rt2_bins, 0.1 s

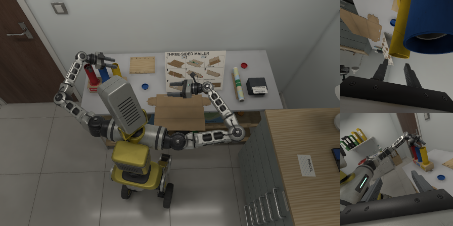R 339 -122 374, -9 97 -21, 97 4 -24, 80. L 540 305 269, 37 -78 -51, 90 43 0, 44. Base. Camera -441 -284 1508, 48 10 -87, 20 -98 0

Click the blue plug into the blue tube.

0 128 128 128 128 128 128 70 129 121 133 136 132 128 161 128 128 128
